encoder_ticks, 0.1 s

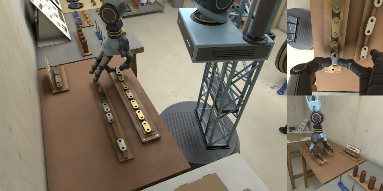R joints -24 30 -13 139 32 13 -37, 476 92 53, 2 1 -100, 95 32 2, 14, tips 0 -21 158, 30 110 168, 0 17 161, -30 114 166. Torso joints 537. Camera 404 949 672, -4 -74 -67, -100 6 -1
1772,2389,1898,3625,2412,2195,1626,14,0,-21,158,30,110,168,0,17,161,-30,114,166,537

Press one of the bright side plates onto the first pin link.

1776,2392,1898,3626,2410,2192,1624,0,0,-18,157,30,110,168,0,14,159,-30,114,165,537
